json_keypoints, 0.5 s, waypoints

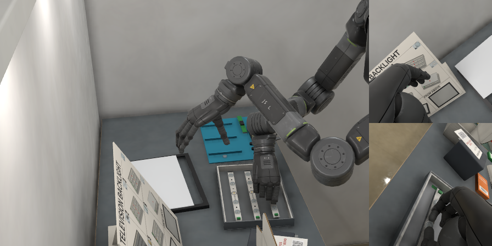R 360 5 813, 0 -2 -100, 8 100 -3, 3, tips 17 33 107, 19 58 108, 6 44 66, -10 42 59, -21 40 53. L 553 64 1053, 0 0 -100, -100 0 0, 96, tips 15 12 123, 21 -106 124, 4 -106 125, -13 -107 122, -28 -104 102. Base. Camera 685 1439 1827, -5 -89 -46, -99 9 -5
{"right": {"points": [360.8, 7.7, 933.2, 359.5, -6.8, 813.5, 361.3, 16.2, 813.0], "thumb": [17.1, 32.8, 107.1], "index": [18.6, 57.7, 108.3], "middle": [6.5, 44.0, 65.7], "ring": [-10.2, 41.5, 59.0], "little": [-21.3, 40.4, 53.2]}, "left": {"points": [553.7, 64.3, 1173.1, 495.5, 64.4, 1053.2, 611.5, 64.4, 1053.0], "thumb": [15.1, 12.0, 123.1], "index": [21.1, -105.6, 124.2], "middle": [4.0, -106.2, 125.3], "ring": [-12.5, -106.9, 121.5], "little": [-28.1, -104.4, 102.2]}, "base": [0.0, 0.0, 0.000]}

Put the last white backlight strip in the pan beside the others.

{"right": {"points": [359.7, 7.6, 926.8, 358.7, -5.4, 807.1, 360.2, 14.5, 806.6], "thumb": [17.0, 34.8, 105.2], "index": [19.3, 53.6, 106.3], "middle": [6.5, 44.0, 65.8], "ring": [-10.4, 41.5, 59.1], "little": [-20.8, 39.6, 52.4]}, "left": {"points": [553.7, 64.4, 1173.0, 495.6, 64.6, 1053.1, 611.6, 64.6, 1052.9]}, "base": [-0.2, 0.1, -0.001]}
